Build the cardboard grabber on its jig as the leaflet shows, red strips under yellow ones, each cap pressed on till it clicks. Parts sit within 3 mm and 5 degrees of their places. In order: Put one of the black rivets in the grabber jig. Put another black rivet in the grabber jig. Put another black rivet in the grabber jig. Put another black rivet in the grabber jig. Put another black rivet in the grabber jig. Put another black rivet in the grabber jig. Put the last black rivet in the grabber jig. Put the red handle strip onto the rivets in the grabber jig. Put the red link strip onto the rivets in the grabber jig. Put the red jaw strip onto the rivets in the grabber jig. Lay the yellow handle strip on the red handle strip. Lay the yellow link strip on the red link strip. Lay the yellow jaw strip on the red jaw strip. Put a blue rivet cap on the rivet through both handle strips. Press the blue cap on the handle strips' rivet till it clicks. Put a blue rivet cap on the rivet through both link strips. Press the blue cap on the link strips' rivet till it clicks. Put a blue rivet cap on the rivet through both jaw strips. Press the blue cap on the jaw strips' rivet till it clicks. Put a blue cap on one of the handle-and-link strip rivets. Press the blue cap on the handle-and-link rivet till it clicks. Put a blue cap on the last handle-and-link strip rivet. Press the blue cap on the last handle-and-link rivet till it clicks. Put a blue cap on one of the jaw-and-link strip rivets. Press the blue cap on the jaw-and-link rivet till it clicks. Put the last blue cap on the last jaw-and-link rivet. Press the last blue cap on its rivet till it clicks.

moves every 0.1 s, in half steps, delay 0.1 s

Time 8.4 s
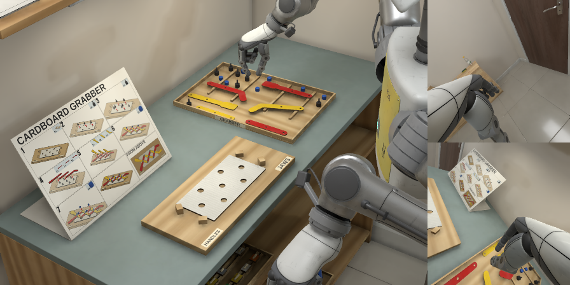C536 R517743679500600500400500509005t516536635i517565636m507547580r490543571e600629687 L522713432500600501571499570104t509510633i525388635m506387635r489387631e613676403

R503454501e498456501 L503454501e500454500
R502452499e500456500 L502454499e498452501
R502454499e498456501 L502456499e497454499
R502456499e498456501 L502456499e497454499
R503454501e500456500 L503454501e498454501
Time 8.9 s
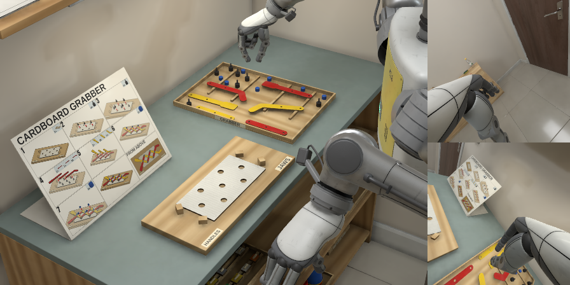C536 R517733679500600500400500509005t516536635i517565636m507547580r490543571e600618687 L522702433500600500571499570104t509510633i525388635m506387635r489387631e613664403

R503456501e500456500 L503456501e500456500
R503456501e498456501 L503456501e497456499
R502456499e498456501 L502454499e497454499
R502454499e500456500 L502454499e498454501
R503456501e500456500 L502456499e500456500
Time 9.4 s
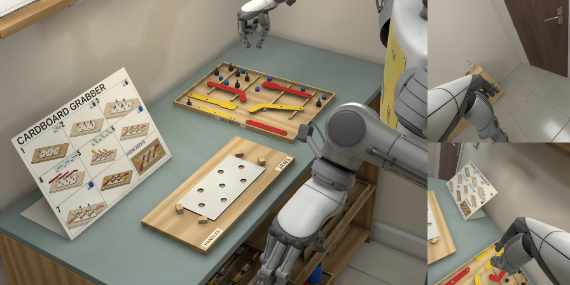C536 R517721679500600500400500509005t516536635i517565636m507547580r490543571e600606687 L522690433500600500571499570104t509510633i525388635m506387635r489387631e613653403

R503454501e500456500 L503456501e500456500
R503456501e498456501 L504456500e500456500
R502454499e498456501 L504456500e500454500
R502454499e498456501 L502454499e497454499
R503456501e498456501 L502456499e497454499
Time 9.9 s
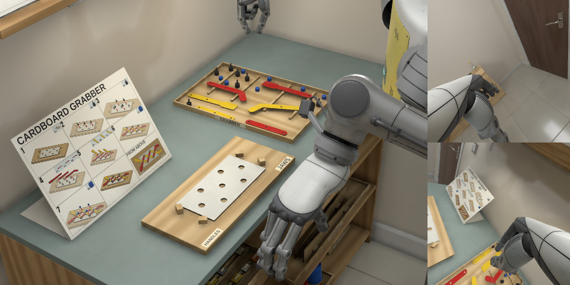C536 R517709679500600500400500509005t516536635i517565636m507547580r490543571e600595687 L522679433500600501571499570104t509510633i525388635m506387635r489387631e613642403

R503464501e495462503 L503464501e500456500
R503474501e494470506 L503474501e500464500
R503484501e495484503 L503484501e500480500
Re500494500
hold
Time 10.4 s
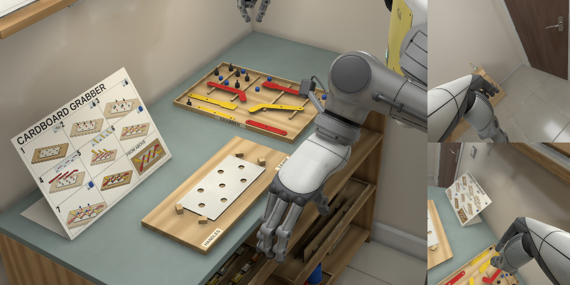C536 R517701679500600500400500509005t516536635i517565636m507547580r490543571e599586688 L522671433500600500571499570104t509510633i525388635m506387635r489387631e613632403

hold
hold
hold
R502498499
R500502496
R495508491497498504500
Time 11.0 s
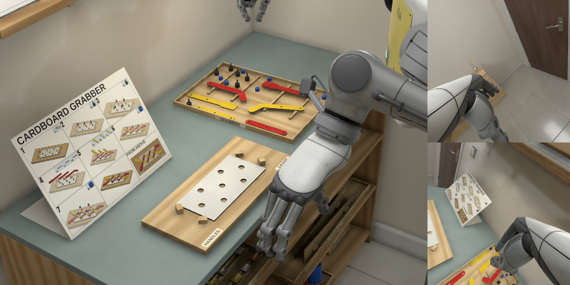C536 R517701679500600500400500509005t516536635i517565636m507547580r490543571e599586688 L522671433500600501571499570104t509510633i525388635m506387635r489387631e613632403

R488516486497494506500e507538528
R482524485494494510500e511556540
R481530483493494513500e511570544
R479534482494496515500e518586549
R478536485495498516500e526602552
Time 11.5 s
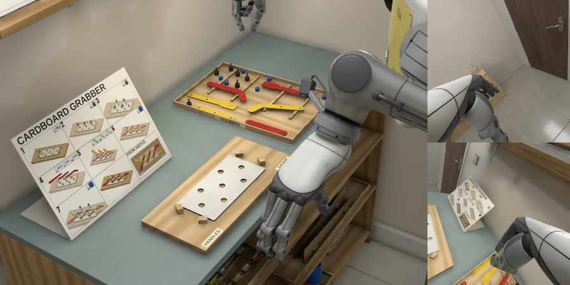C536 R512707675493600496400493505005t516536635i517565636m507547580r490543571e600596694 L522670433500600501571499570104t509510633i525388635m506387635r489387631e613632403

R482540492497502515500
R489542501499506514500e547624543
R501546513501510513500e560628533
R510548522501512511500e566636520
R526552534503518505500e581632510
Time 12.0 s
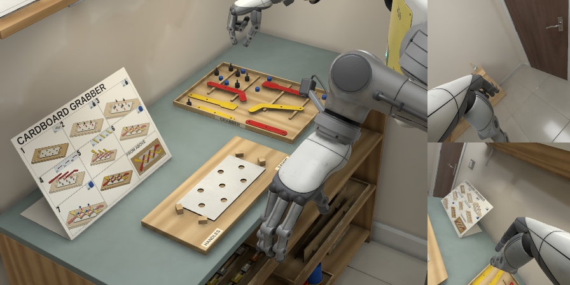C536 R508718675481598495402482509005t516536635i517565636m507547580r490543571e610625706 L522671433500600501571499570104t509510633i525388635m506387635r489387631e613632403

R539554542504520500500e588630494
R553558546503520494500e591622482
R566560546503518489500e593614469
R575558541504516486500e588600460
R579556536503516485500e580586455
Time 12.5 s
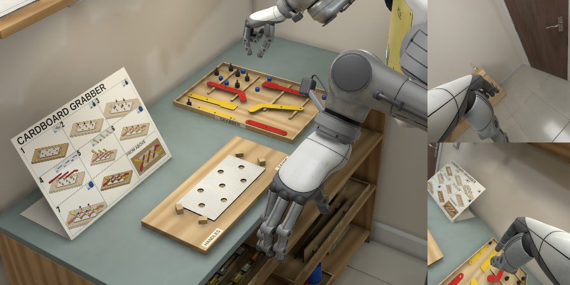C536 R521733686485599499404485525005t516536635i517565636m507547580r490543571e631657703 L522670433500600501571499570104t509510633i525388635m506387635r489387631e613632403

R579550532500514484500e574572452
R575544525500510484500e563560453
R566536516499508487500e553544459
R552528512500506488500e542532468
R536516507501504493500e526520477
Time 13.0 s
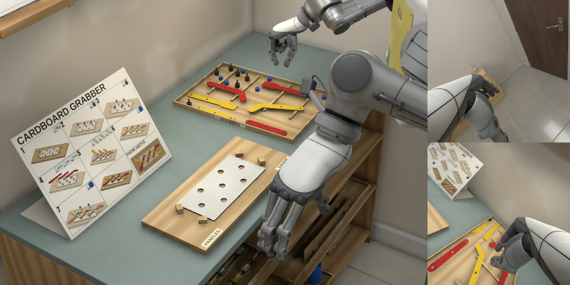C536 R540745693497600500406498534005t516536635i517565636m507547580r490543571e650674692 L522670433500600501571499570104t509510633i525388635m506387635r489387631e613632403

R520508503e514510488
R507502501e504504495
hold
hold
hold
R518496504500504500500t500499500i500501500
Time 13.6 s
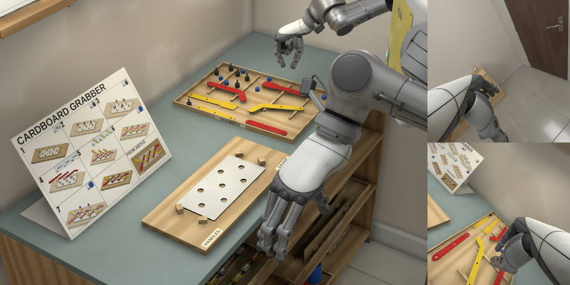C536 R544747694500600500407500536005t516536635i517565636m507547580r490543571e654677688 L522670433500600501571500570104t509510633i525388635m506387635r489387631e613632403

R537492509500510500500t499495500i499505500
R561494514501514502500t499493500i500507500
R574498518502516503500
R587508521502520503500
R588522522502522503500
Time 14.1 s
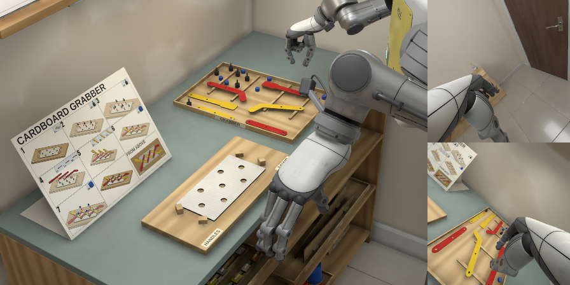C536 R554746697499600501410499544013t515530635i517571636m507547580r490543571e664676682 L522670433500600500571499570104t509510633i525388635m506387635r489387631e613632403

R574550518502522503500
R552572515502522503500
R527586508504522503500
R509584504504520503500
R500576500503516501500
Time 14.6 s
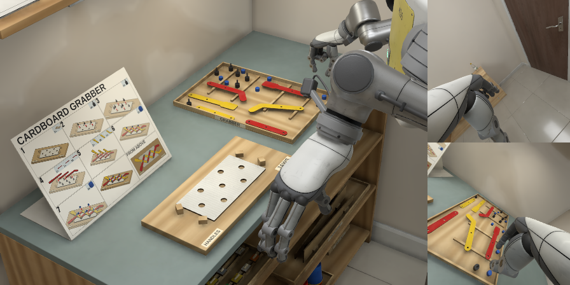C536 R571760701496600503420495560015t515529635i517572636m507547580r490543571e675688662 L522670433500600501571500570104t509510633i525388635m506387635r489387631e613632403

R500564500501512502500
R500550500501508502500
R500536500
R500520500
hold
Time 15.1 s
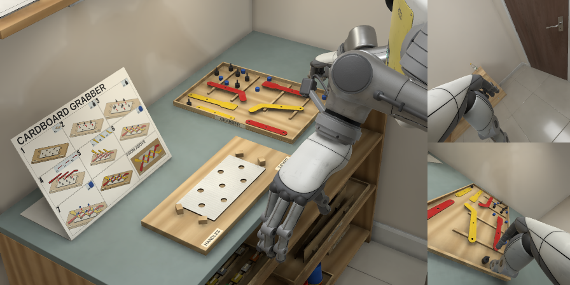C536 R571775701495600504426493567015t515529635i517572636m507547580r490543571e671703652 L522670433500600501571499570104t509510633i525388635m506387635r489387631e613632403

hold
hold
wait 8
R496512497t501506500i500496500
R494522497t501507500i500494500e489514497
R494524497499502498500t501507500i500494500e489514497
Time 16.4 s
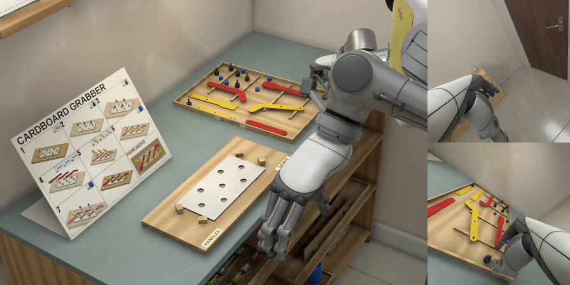C536 R570778700495600504426493567012t515531635i517571636m507547580r490543571e670704651 L522670433500600501571500570104t509510633i525388635m506387635r489387631e613632403

R497520499t501506500i500493500e491512496
R500514500500500500500t501505500i500494500e494508494
R501510502t501505500i501493500e498504497
Rt501505500i501493500e499502498
Rt501505500i501493500
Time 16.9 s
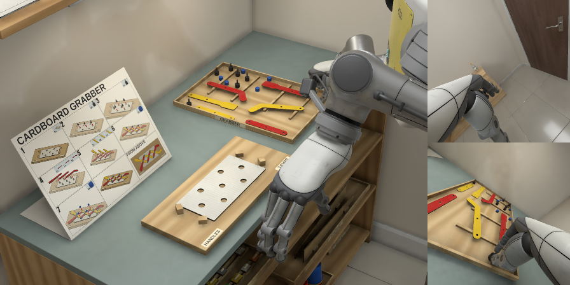C536 R570782700495600504427494568000t517540635i517561636m507547580r490543571e668707650 L522670433500600501571500570104t509510633i525388635m506387635r489387631e613632403

hold
Rt501505498i501494498r500500499
Rt501510496i502490496m500500497r500500497
Rt501513495i502487495
Rt501512495m500500496r500500497
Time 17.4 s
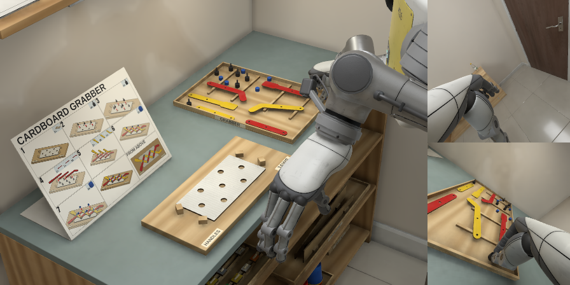C536 R570782700495600504427494568000t517542635i518558636m507547579r490543570e668707650 L522670433500600501571499570104t509510633i525388635m506387635r489387631e613632403

Rt501512496m500500497r500500497
R500496500t501511496m500500497r500500497
R499478498t501511496m500500497r500500497
R498458497500498500500t501512496m500500497r500500497
R490436485500490500500
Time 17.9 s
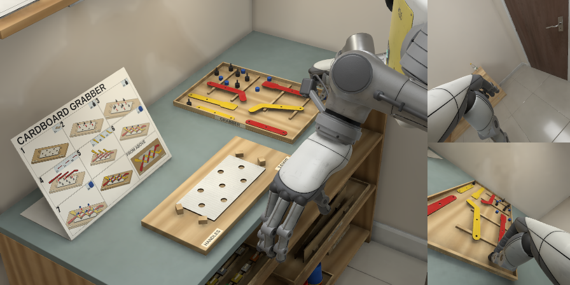C536 R570779700495600504427494568000t517542634i518558636m507547574r490543565e669706650 L522670433500600501571500570104t509510633i525388635m506387635r489387631e613632403

R478428469500484500500t501512496m500500497r500501497
R459440443500480500500t501512496m500500497e502472536
R444462424500478500500t501512496m500500497
R435482412500476500500t501512496m500501497r499501498
R432494410500476500500t501512496
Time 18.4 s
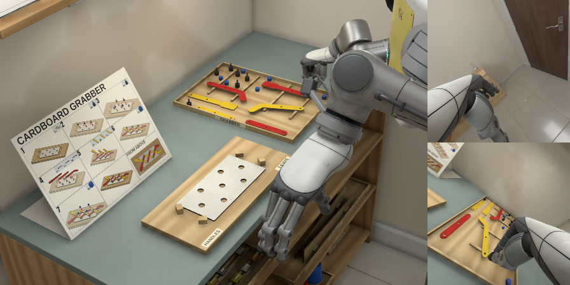C536 R560765687495600504417493555000t517542634i518558636m507548569r490544562e670700657 L522670433500600500571500570104t509510633i525388635m506387635r489387631e613632403

R432500410498476501500t501512496r500502499
R433500409497476499500t501512496
R433500409497476499500t501512496r500501500
R433500407498476501500t501512496
R433500407498476501500t501512496e432540510
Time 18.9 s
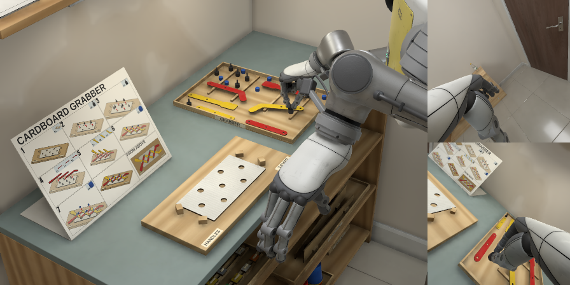C536 R542765663494600503407494537000t517542634i518558636m507549568r489546560e658710659 L522670433500600501571500570104t509510633i525388635m506387635r489387631e613632403

R433498409498476501500t501512496
R434498411498476501500t501512496
R433500409498476501500t501512496
R433500409500476500500t501512496
R433498409499476498500t501512496
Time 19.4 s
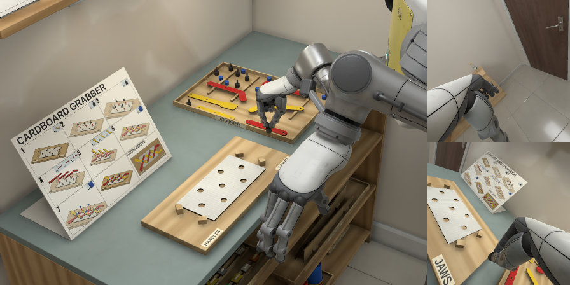C536 R525765639493600502402493516000t517542634i518558636m507549568r489546560e639721660 L522670433500600500571500570104t509510633i525388635m506387635r489387631e613632403

R434498411497476499500t501512496
R434498411498476501500t501512496
R436500410498478501500t501512496
R436498410498476501500t501512496e404522480
R436498410498476501500t501512496e403516481
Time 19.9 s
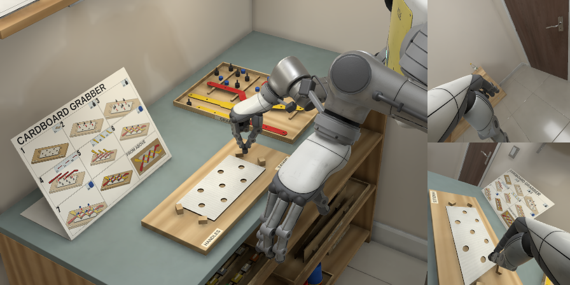C536 R507765615494600500400494496000t517542634i518558636m507549568r489546560e615730655 L522671432500600500571499570104t509510633i525388635m506387635r489387631e613632403

R434498411498476501500t501512496
R434498411498476501500t501512496
R434498411498476501500t501512496
R438502413498478501500t501512496
R442508420498480501500t501512496
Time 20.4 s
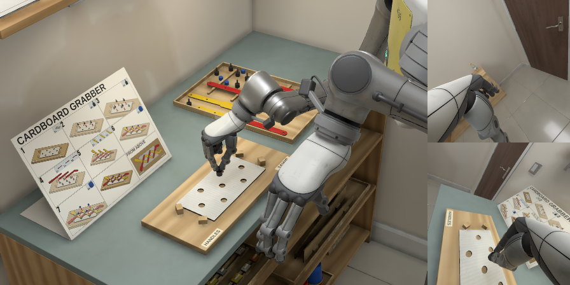C536 R489765591494600499404494474000t517542634i518558636m507549568r489546560e590734648 L522671432500600501571499570104t509510633i525388635m506387635r489387631e613632403

R452522435498482501500t501512496
R466532455498486501500t501512496
R482536476498492501500t501512496
R494534490t501512496
R501522497t501512496
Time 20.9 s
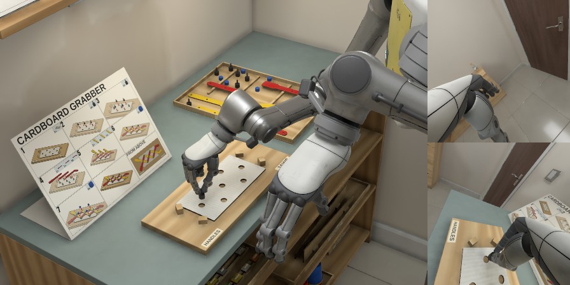C536 R479772578495600498407494463000t517542634i518558636m507549568r489546560e576733640 L522671432500600501571499570104t509510633i525388635m506387635r489387631e613632403

Rt501512496
Rt501512496 L503498501
Rt501512496
Rt501512496
Rt501512496
Rt501512496
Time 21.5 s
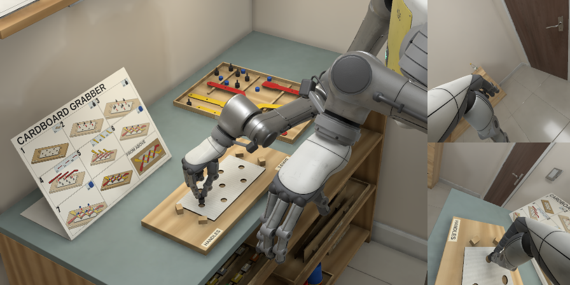C536 R479774578494600498407494463000t517542634i518558636m507549568r489546560e577734639 L522671432500600501571499570104t509510633i525388635m506387635r489387631e613632403

R504496503t501512496
Rt501512496
Rt501512496
Rt501512496
Rt501512496
Rt501512496
Rt501512496
Rt501512496
Rt501512496
Rt501512496
Rt501512496
Rt501512496
R501504502499500503500t501512496
R501512502497498506500t500512496
R502516503t500512496
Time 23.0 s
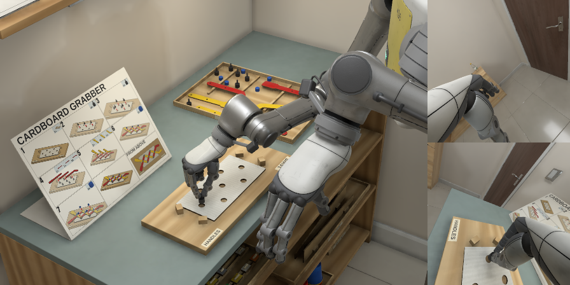C536 R479775578493600497407493463000t517542634i518558636m507549568r489546560e577734639 L522671432500600501571499570104t509510633i525388635m506387635r489387631e613632403

R504512503497500504500t500512496
R503508501t500512496
R503510501t500512496
R501508502t500512496
Rt500512496
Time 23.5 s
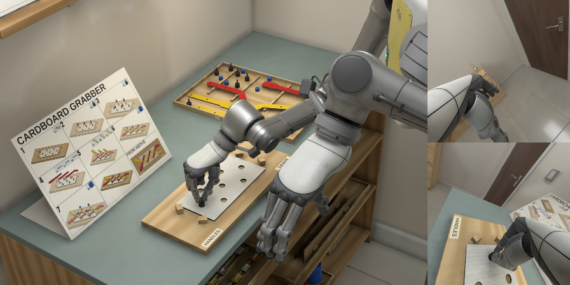C536 R479778578491600496408490463000t517542634i518558636m507549568r489546560e579735639 L522671432500600501571499570104t509510633i525388635m506387635r489387631e613632403

Rt500511497
Rt500511497
Rt500512496
Rt500506498i501494498
Rt500500499i500499500
Rt500499500i500501500
hold
Rt500499500i500501500
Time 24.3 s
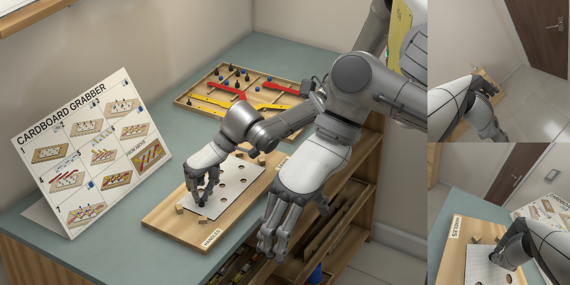C536 R479778578491600496408490463000t517540634i517559636m507549568r489546560e579735639 L522671432500600501571499570104t509510633i525388635m506387635r489387631e613632403

Rt500499500i500501500
R504496503t499495499i499505499m500500501r500500501
Rt499491500i499510499m500500502r500498505
R501488502t498489500i498512500m500499507r500499506
R501474502i499510500m500499505r500499506
R501454513500502500500t500497500m500499508r500499506
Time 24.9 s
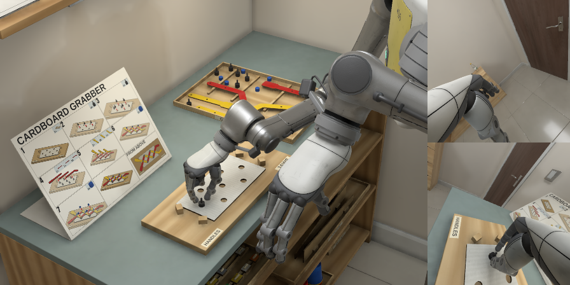C536 R480778578491600496408490463010t516532634i517568635m507548570r489545564e580735639 L522671432500600501571499570104t509510633i525388635m506387635r489387631e613632403

R500438532500506500500
R495442562500510500500m500500505r500499503e495482541
R494462592499516498500
R493482611501518497500m500500502
R491494617502520499500r500500501
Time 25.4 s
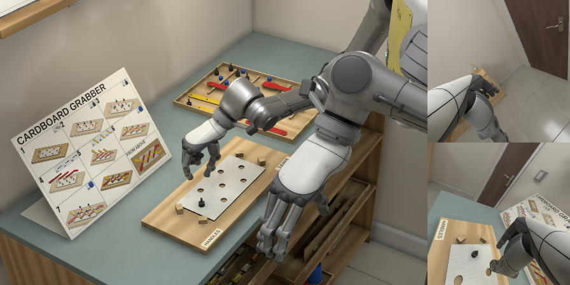C536 R478765589491600496405490469015t515529634i516573635m507547579r489544571e579731647 L522671432500600501571499570104t509510633i525388635m506387635r489387631e613632403

R489498616500520500500
R491500615500520500500
R491498617502520499500
R491498617502520499500
R491500617502520499500
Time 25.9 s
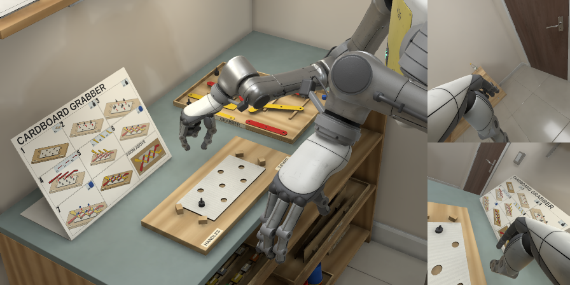C536 R476765619491600498401491486015t515529634i516573635m507547580r489544571e585727659 L522671432500600501571499570104t509510633i525388635m506387635r489387631e613632403

R491500617502520499500
R491498615500520500500
R491498615500520500500e504476537
R491498617502520499500
R490498618502520499500
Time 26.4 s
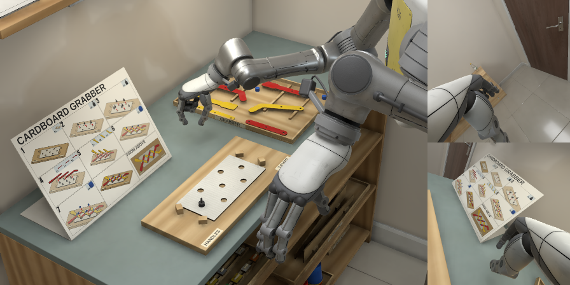C536 R473765649492600500400492504015t515529634i516573635m507547580r489544572e588722668 L522671432500600501571499570104t509510633i525388635m506387635r489387631e613632403

R491500615500520500500
R491498615500520500500
R491498615502520499500
R491498617502520499500
R491504612503520501500
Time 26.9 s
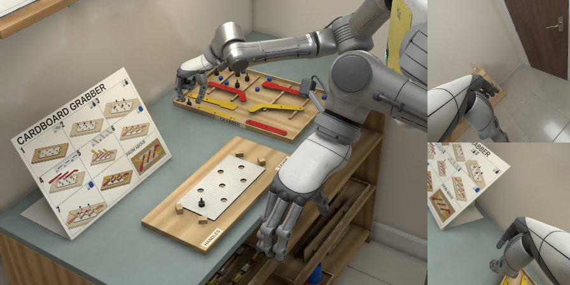C536 R470765679494600501403494521015t515529634i516573635m507547580r489544572e586716675 L522670432500600501571499570104t509510633i525388635m506387635r489387631e613632404

R491510608503520501500
R492522589500518500500
R496538566500514500500
R497544540503510501500
R501544518503506501500
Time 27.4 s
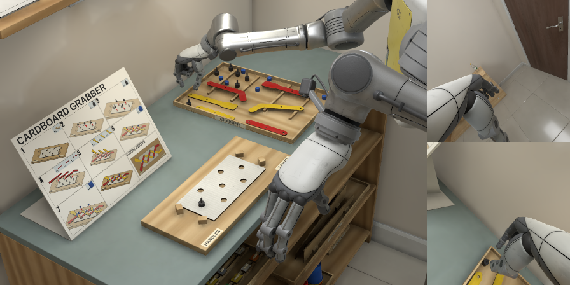C536 R468770704494600501407494537015t515529634i516573635m507547580r489544572e581712677 L522670433500600501571499570104t509510633i525388635m506387635r489387631e613632403

R500530504
R502514499
hold
hold
hold
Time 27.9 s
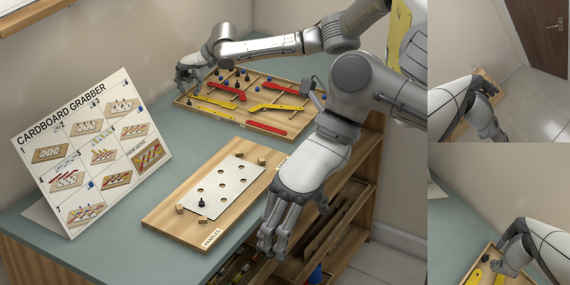C536 R468776707494600503408494539015t515529634i516573635m507547580r489544572e578714675 L522670433500600501571499570104t509510633i525388635m506387635r489387631e613632404

hold
hold
R502498499
R501498497
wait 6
R500508496t500503500i500497500
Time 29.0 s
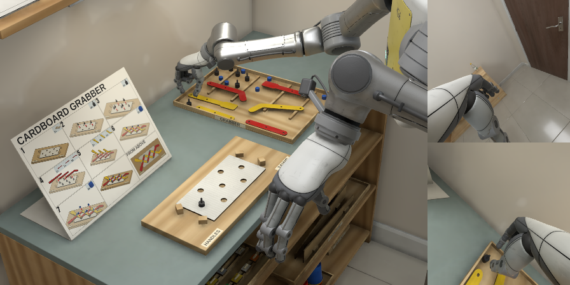C536 R468777706494600503408494539015t515529634i516573635m507547580r489544572e578714674 L522670433500600501571499570104t509510633i525388635m506387635r489387631e613632404

R499518489t501505500i500496500
R499522489
R500518496t500504500i500496500
R502514499t500503500i500496500
R503508501t500503500i500496500
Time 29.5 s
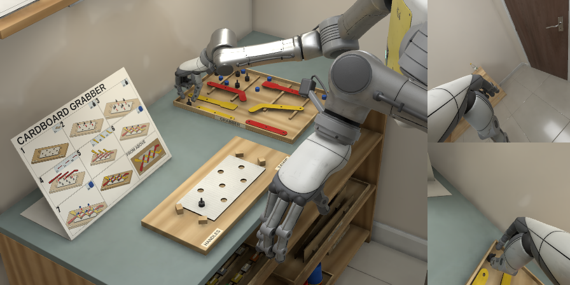C536 R467781705494600503408494539007t516534634i516569635m507547580r489544572e577716672 L522671432500600501571499570104t509510633i525388635m506387635r489387631e613632404

Rt501504500i501496500
Ri501496500
Rt501504500i501496500
Rt500504500i500496500
Ri500496500
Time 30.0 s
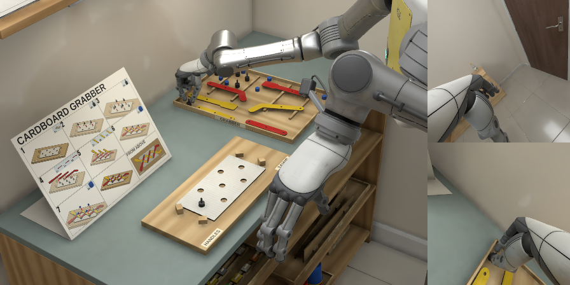C536 R467782705494600503408494539000t517539634i518563635m507547580r489544572e577716672 L522670433500600501571499570104t509510633i525388635m506387635r489387631e613632404

Rt500504500i500496500
Rt501504500i501495500
Rt500501499i500498499
R502496499t500505498i501494498m500500499r500500498
R502480499498498501500t501509496i502490496m500500496r500500497
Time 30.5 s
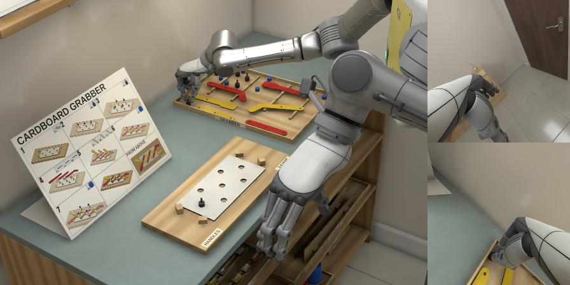C536 R467782705494600503408494539000t517541634i517560636m507547580r489544572e577716672 L522670433500600501571499570104t509510633i525388635m506387635r489387631e613632404

R503458496498496501500t501510497
R506436483500488500500t501510497m500500496r500500497
R512426464500480500500t501509497m500500497r500500497e531472540
R517436436500472500500t501510497i501490496m500500497r500500497e536476537
R524458411500470500500t501510497m500500497r500501497e539486524
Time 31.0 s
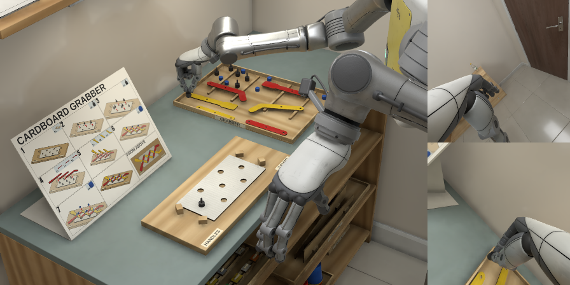C536 R468769700493600502405493530000t517543634i518559635m507547575r489544567e582713677 L522670433500600501571499570104t509510633i525388635m506387635r489387631e613632404

R527480396498468501500t501510497m500500497r500501497e535498510
R529492390497468499500t501510496m500500497r500501497
R529498390497468499500
R529500390499466498500t501510496m500500497r500501497
R529500390499466498500
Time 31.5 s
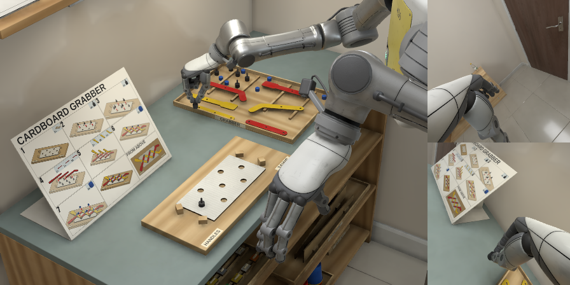C536 R474765676493600501400493505000t517543634i518558635m507547571r489545563e590712680 L522670432500600501571499570104t509510633i525388635m506387635r489387631e613632403

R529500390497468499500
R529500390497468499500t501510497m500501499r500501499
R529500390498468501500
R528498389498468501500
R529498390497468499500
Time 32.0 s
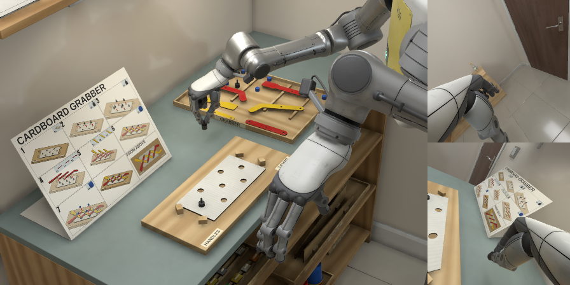C536 R481765648493600499403493477000t517543634i518558635m507548568r489546560e593714679 L522670432500600501571499570104t509510633i525388635m506387635r489387631e613632403

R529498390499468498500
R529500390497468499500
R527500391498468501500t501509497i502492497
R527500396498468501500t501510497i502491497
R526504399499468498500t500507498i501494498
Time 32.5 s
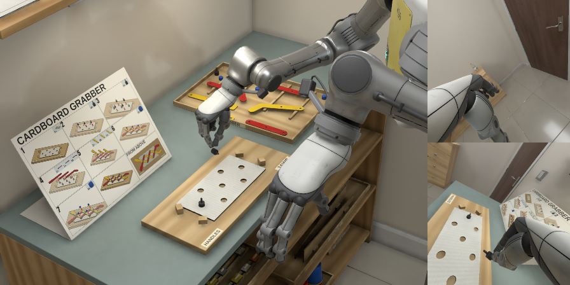C536 R488765617494600497414493449000t518545633i518556634m507548568r489547560e589716675 L522671432500600501571499570104t509510633i525388635m506387635r489387631e613632403

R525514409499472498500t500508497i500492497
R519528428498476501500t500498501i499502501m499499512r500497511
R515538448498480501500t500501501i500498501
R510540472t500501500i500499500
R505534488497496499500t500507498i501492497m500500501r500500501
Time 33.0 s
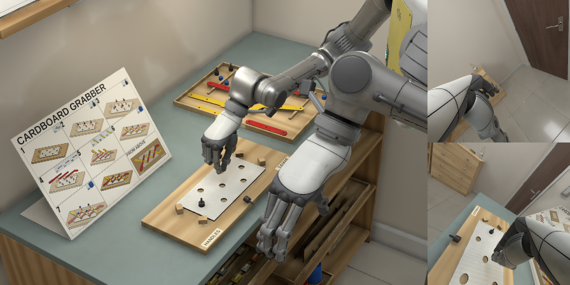C536 R492771597495600496428493431000t517544635i518558636m506547579r489543570e583720670 L522671432500600501571499570104t509510633i525388635m506387635r489387631e613632403

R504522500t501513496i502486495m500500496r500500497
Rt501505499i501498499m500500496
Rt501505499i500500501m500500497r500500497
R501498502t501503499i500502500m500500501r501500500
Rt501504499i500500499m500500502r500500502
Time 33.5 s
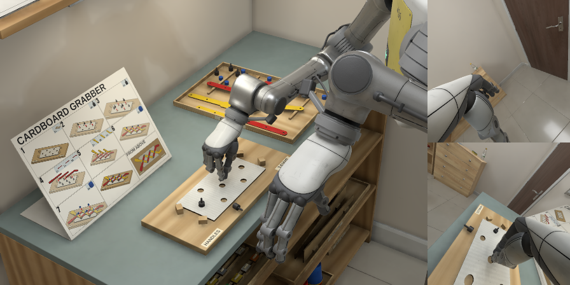C536 R493775596495600495428493431000t517543635i518556636m506547576r489544567e584721668 L522671432500600501571499570104t509510633i525388635m506387635r489387631e613632403

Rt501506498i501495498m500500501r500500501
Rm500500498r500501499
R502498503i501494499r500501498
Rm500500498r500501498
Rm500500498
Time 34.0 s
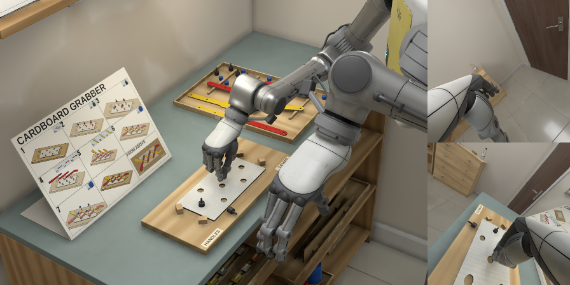C536 R493775597495600495428493431000t518545634i518557636m506547575r489544567e583721668 L522671432500600501571499570104t509510633i525388635m506387635r489387631e613632403

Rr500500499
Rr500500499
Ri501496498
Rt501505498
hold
